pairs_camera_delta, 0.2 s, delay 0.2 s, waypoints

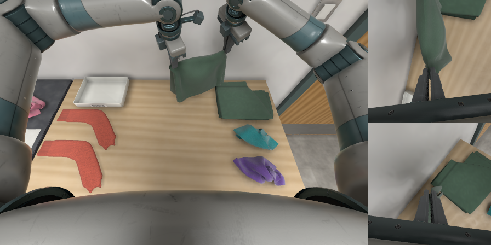R 186 -321 649, 12 11 99, 50 85 -16, 6. L -41 -238 604, 0 18 98, 39 90 -16, 6. Base. Head 0 60. Camera 1509, 0 -50 -87

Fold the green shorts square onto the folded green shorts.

R: position x=+42 y=+11 z=-6 rotation rx=+2.7 ry=+2.6 rz=+12.6 grip=+1 | L: position x=+26 y=-38 z=+21 rotation rx=+3.0 ry=+2.1 rz=+13.4 grip=-1 | base forward=+0 left=+0 turn_left=+0.0 | head pan=+0.0 tilt=-0.4
